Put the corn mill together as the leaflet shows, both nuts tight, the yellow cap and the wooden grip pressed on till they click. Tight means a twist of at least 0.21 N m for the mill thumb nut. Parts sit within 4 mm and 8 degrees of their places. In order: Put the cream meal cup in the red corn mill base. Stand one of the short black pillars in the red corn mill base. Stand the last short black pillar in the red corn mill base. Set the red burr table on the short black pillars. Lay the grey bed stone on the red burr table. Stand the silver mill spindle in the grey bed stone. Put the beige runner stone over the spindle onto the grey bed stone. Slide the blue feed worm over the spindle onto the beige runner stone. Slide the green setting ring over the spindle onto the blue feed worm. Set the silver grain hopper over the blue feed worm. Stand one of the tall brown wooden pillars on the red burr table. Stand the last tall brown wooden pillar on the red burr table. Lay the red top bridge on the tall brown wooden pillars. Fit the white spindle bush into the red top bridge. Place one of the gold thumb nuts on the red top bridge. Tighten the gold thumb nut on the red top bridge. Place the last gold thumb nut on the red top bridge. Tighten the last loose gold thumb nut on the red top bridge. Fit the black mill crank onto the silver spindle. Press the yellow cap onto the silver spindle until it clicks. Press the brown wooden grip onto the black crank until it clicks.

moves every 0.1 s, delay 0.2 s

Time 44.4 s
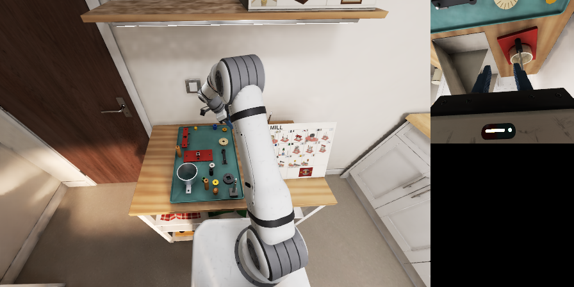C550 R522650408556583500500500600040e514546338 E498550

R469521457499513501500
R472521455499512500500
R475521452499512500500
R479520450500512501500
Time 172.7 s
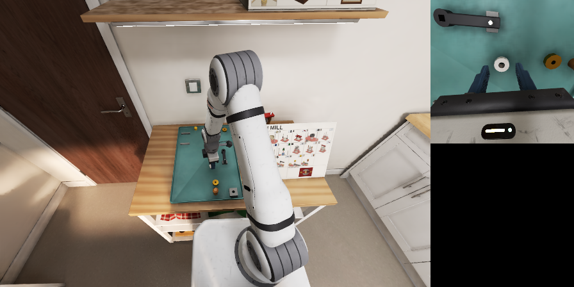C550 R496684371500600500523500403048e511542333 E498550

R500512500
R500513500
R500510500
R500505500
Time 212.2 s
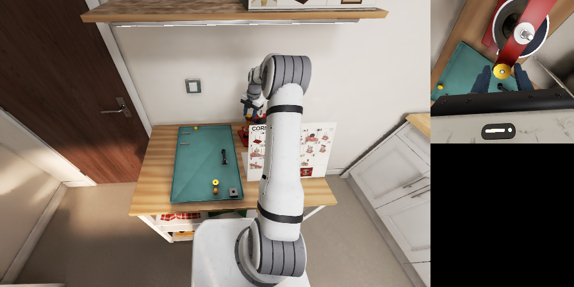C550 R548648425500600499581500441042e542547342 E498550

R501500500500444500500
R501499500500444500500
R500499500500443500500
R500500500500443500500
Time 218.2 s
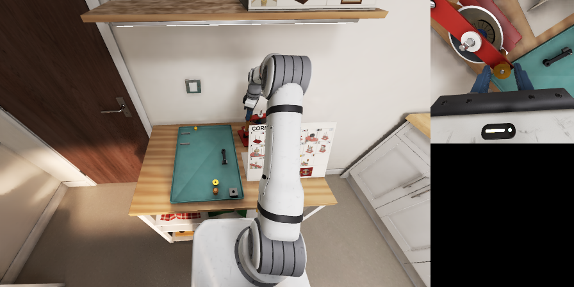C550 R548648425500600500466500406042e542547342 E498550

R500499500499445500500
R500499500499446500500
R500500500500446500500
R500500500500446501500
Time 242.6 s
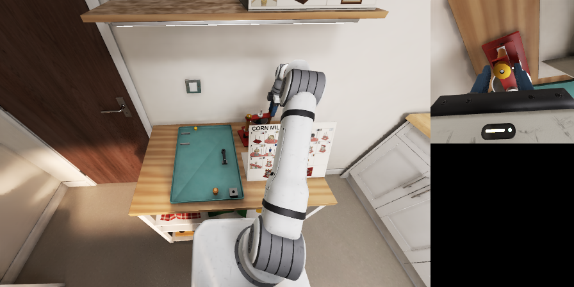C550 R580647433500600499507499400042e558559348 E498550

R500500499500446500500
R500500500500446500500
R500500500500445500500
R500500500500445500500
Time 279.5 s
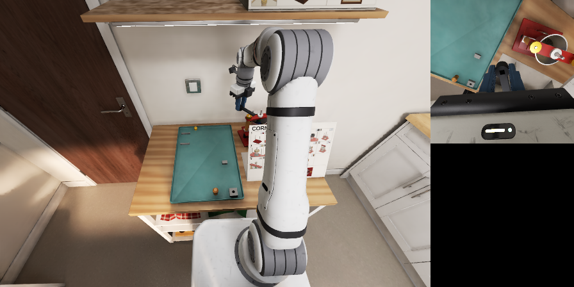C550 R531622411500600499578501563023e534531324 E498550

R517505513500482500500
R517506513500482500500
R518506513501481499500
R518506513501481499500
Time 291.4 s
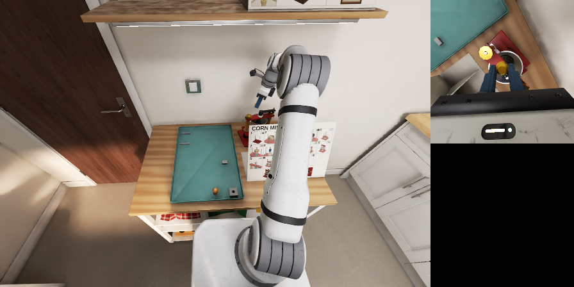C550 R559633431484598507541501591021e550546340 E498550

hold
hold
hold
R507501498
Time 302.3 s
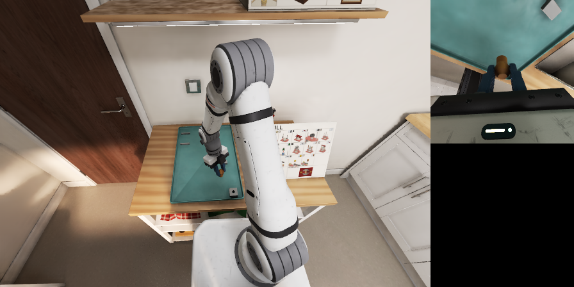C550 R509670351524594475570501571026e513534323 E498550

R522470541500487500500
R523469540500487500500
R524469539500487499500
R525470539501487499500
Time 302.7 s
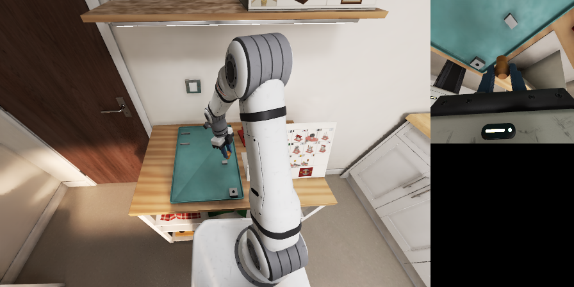C550 R517657369528594480556501583026e519532323 E498550

R527470538501487500500
R528471538500487500500
R530474539500486499500
R532479540500485499500
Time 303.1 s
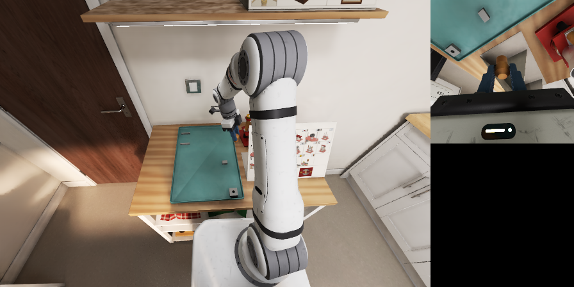C550 R528644386531594486539501592026e525531323 E498550

R534482539501485500500
R537483538501485500500
R539484537501485500500
R539485536500485500500
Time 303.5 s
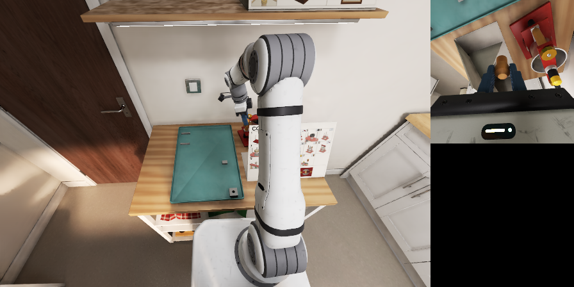C550 R541634402533594493518501598026e530533327 E498550

R540485536500485499500
R541488534501485499500
R542492533501486500500
R542497530501486500500
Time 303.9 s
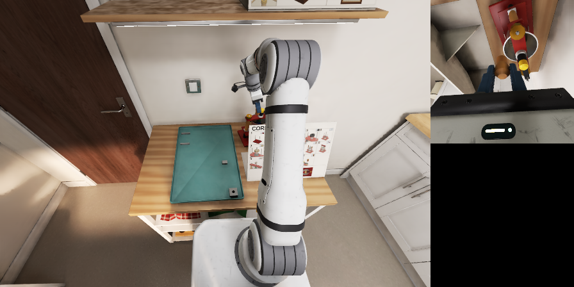C550 R558628418534594500496502600026e537537332 E498550

R538502526501488500500
R525508517501492500500
R513512509500495499500
R504509503
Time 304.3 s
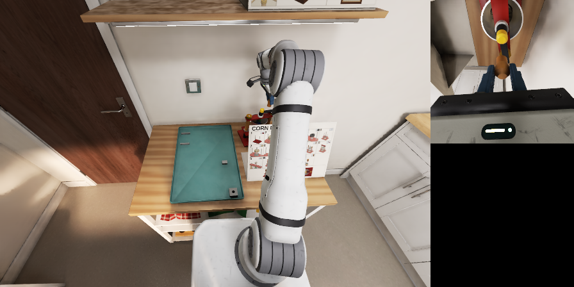C550 R575626431533594507477501597026e545543338 E498550

hold
R500500499
hold
R501500500500500501500
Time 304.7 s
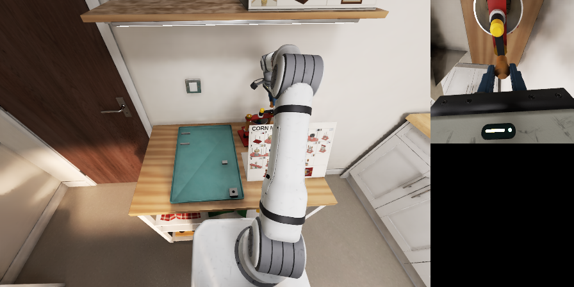C550 R579630433533594508473501596026e547546341 E498550

R509501502500500503500
R516502503499500505500
R515503503499500504500
R509502502500500502500
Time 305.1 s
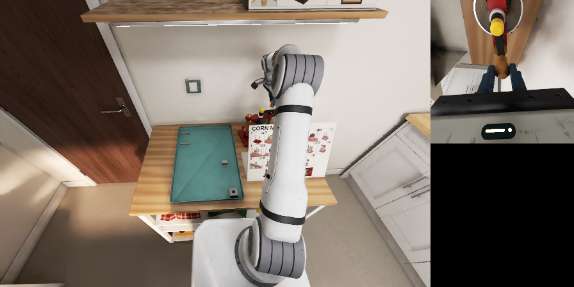C550 R580630434532594508472501596026e548546341 E498550

R502502500500500501500
R500503499
R500504500
R500504500
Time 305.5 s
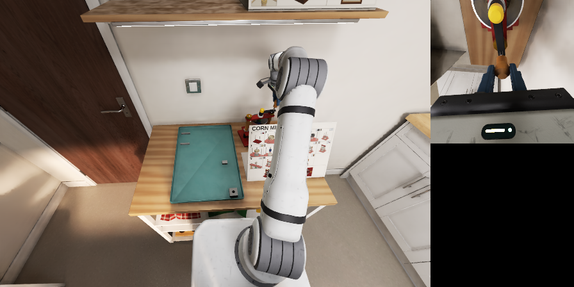C550 R584631434527596508473500596026e551549342 E498550

R499505500
R499506499
hold
R500501500
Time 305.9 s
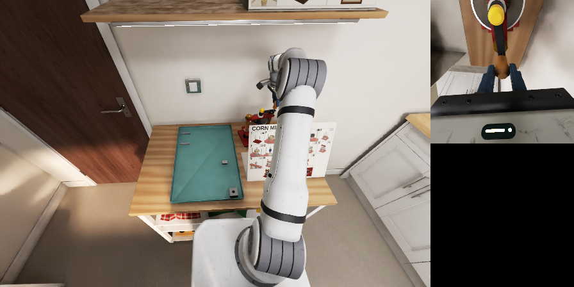C550 R584633434527596507473500596026e551549343 E498550

hold
hold
R500503500
R500507500
R500508500
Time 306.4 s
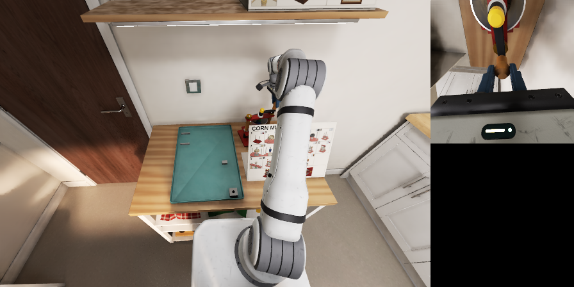C550 R584634434527596507472501596026e551550343 E498550

R500508499
R500507499
R500508499
R500508500
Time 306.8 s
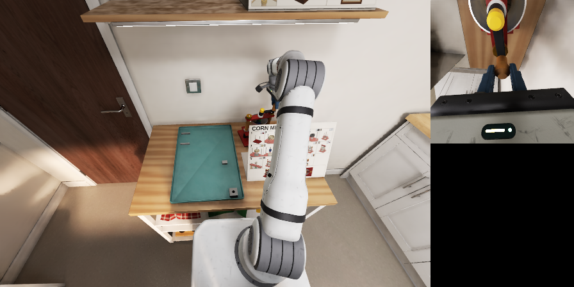C550 R584637435527596508472500596026e551550344 E498550

hold
hold
R500504500
R500500500
R500497500
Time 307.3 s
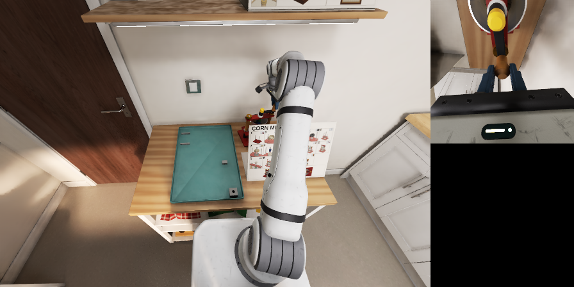C550 R584637435528596508473500596026e551550344 E498550

R500494499
hold
hold
R501498500
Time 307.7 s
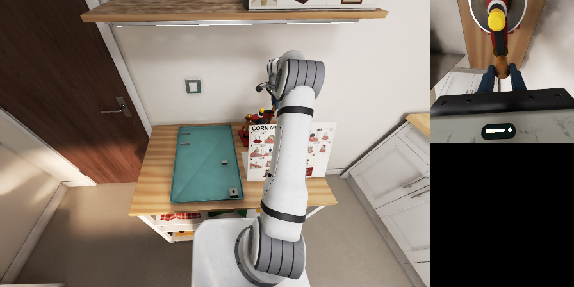C550 R584636434527596507472500596026e551550343 E498550

hold
hold
R501501500
R501503500
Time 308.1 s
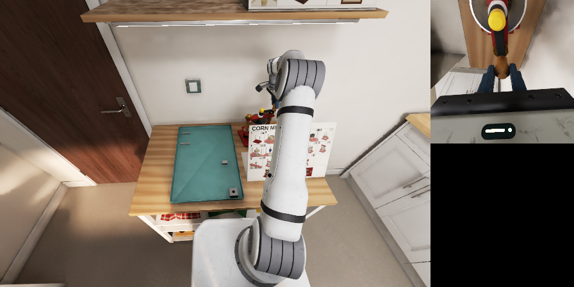C550 R584636434527596507472501596026e551550343 E498550

R501506500
R501507500
R500508500
R500509500
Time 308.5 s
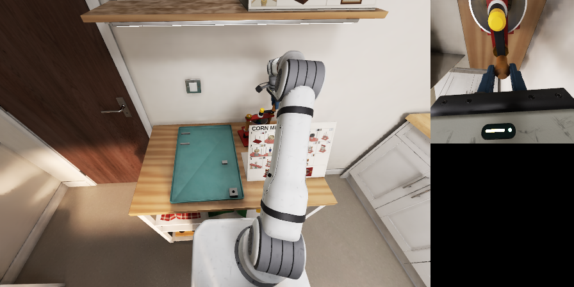C550 R584637435527596508472500596026e551550344 E498550

R499509500
hold
hold
R499506500
R499502500
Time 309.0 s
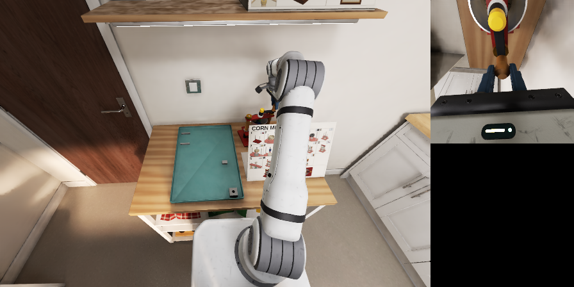C550 R584637435528596508472500596026e551550344 E498550

R499498500
R500494500
R500494500
hold
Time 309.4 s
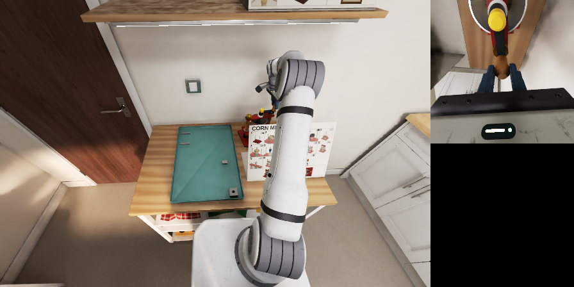C550 R584637434528596507472500596026e551550344 E498550

hold
hold
R501500499
R501501499500500500515
R502501499500500500514
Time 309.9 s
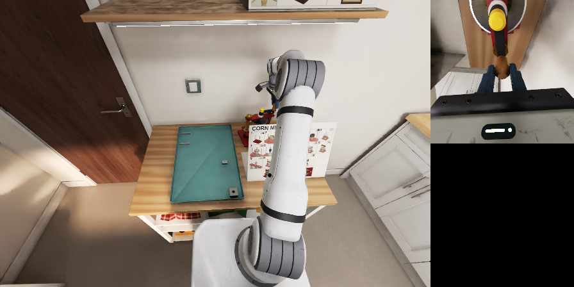C550 R584636434527596507472501596026e551550343 E498550

hold
R500500499
R499498499
R499491500
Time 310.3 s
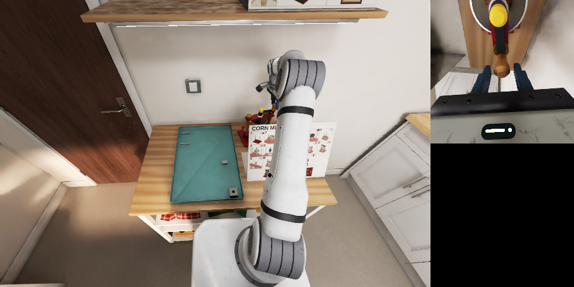C550 R584636434527596507472501596041e551550343 E498550

R500482499500500500539
R498474493
R496470484
R493470473
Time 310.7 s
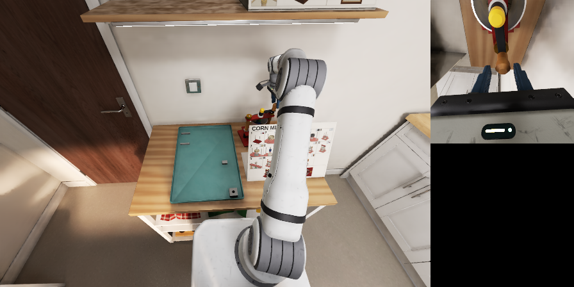C550 R584633434527596507472501596040e551549342 E498550

R490472465
R490476463
R491481466
R493491475
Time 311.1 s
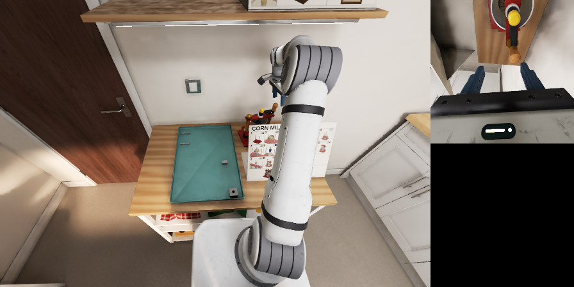C550 R581621424527596508472500596070e549538332 E498550

R495499484
R498502493
R500501498
hold
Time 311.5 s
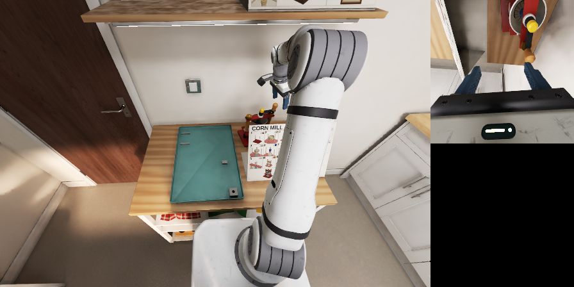C550 R578616413527596508472500596079e546530322 E498550

hold
hold
hold
hold
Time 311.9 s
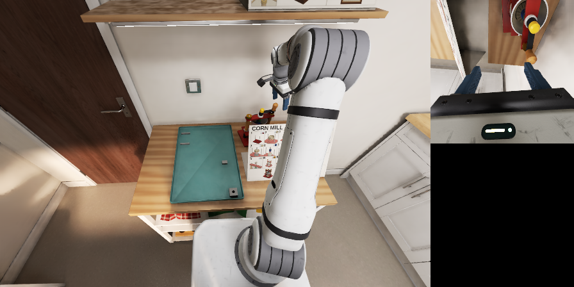C550 R578616412527596507472501596079e546530321 E498550

hold
hold
hold
hold
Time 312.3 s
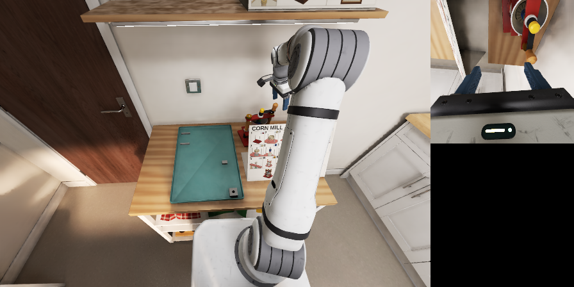C550 R578616412527596507472501596079e546530321 E498550

done
